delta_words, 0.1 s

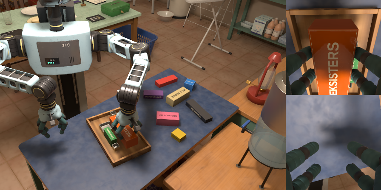R -329 799 750, -1 100 0, -91 -1 -42, 38, tips 19 -27 131, 19 27 131, -19 27 131, -19 -27 131. L -31 798 758, -5 99 12, -87 2 -49, 48, tips 19 32 131, 19 -32 131, -19 -32 131, -19 32 131. Base. Camera 913, 3 62 78, 100 -5 0

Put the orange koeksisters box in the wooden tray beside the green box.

R right 0 close 1t500501500i500500500m500500500r500500500 L down 13 away 2 ccw 1 close 14t500488498i500520495m500519495r500481495 B500500500
